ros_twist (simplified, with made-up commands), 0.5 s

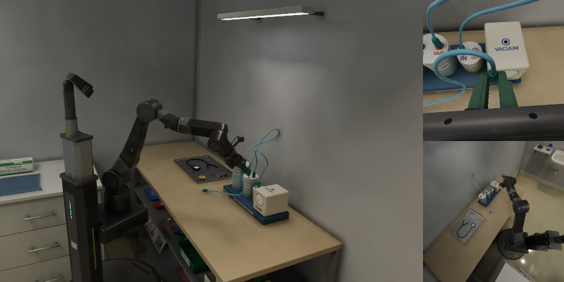R 320 -640 247, 58 -40 -71, -48 -87 10, 13. Base. Camera -954 -1332 833, 78 55 -29, 59 -81 4

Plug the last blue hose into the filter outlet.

twist: {linear: {x: 0.193, y: -0.045, z: -0.119}, angular: {x: 0.13, y: -0.11, z: 0.14}}
gripper: {position: 0.000}
cmd_vel: {linear: {x: 0.000, y: 0.000}, angular: {z: 0.000}}
